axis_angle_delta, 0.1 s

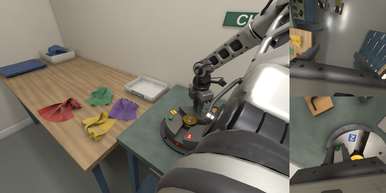R 185 -599 948, -8 -9 -99, -78 63 0, 23. L 357 188 1307, 0 0 -100, 0 100 0, 110. Base. Head -53 36. Camera 93 -70 1358, 49 -65 -58, -79 -61 0

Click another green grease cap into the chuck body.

right position: 0.0 0.0 1.4; rotation: 0.72 -0.70 0.00 1.5
left position: 0.0 0.0 0.0
base: 0.0 0.0 0.0
head: 0.1 0.0
